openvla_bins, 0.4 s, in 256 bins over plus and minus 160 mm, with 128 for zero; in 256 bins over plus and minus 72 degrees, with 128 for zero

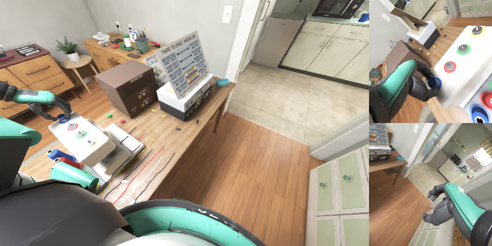R 476 10 110, 7 53 85, 33 -81 48, 44, tips 16 17 125, 24 76 125, 6 76 125, -10 40 66, -21 39 59. L -534 -31 530, 0 64 77, -82 44 -37, 29, tips 17 -24 124, 23 -66 125, 6 -69 126, -10 -43 56, -22 -42 51. Base. Head 20 48. Camera 643, -2 -64 -77

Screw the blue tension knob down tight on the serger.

128 128 128 128 128 128 117 128 128 128 128 128 128 128 128 128 128 128 128 128 128 128 129 127 129 127 85 76 78 128 128 128 128 127 128 128 128 128 128 128 130 128 128 129 128 128 128 128 128
